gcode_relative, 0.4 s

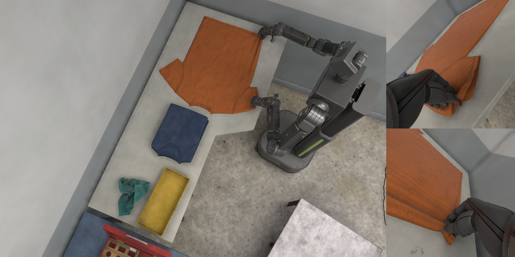R 583 -345 821, 2 0 -100, 100 0 2, 0, tips 13 34 106, 18 45 106, 3 46 106, -11 39 102, -23 40 92. L 381 115 821, 2 0 -100, -100 3 -2, 0, tips 12 -36 105, 19 -43 106, 4 -43 106, -10 -39 103, -24 -40 91. Base. Camera 284 954 2825, 17 -23 -96, -85 -53 -3

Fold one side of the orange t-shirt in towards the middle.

T1 G91 G1 X-23.4 Y-4.1 Z5.4 A-0.3 B-2.1 C0.0 S0.0
T2 G91 G1 X-23.2 Y-4.4 Z6.2 A-0.4 B-2.7 C0.1 S0.0
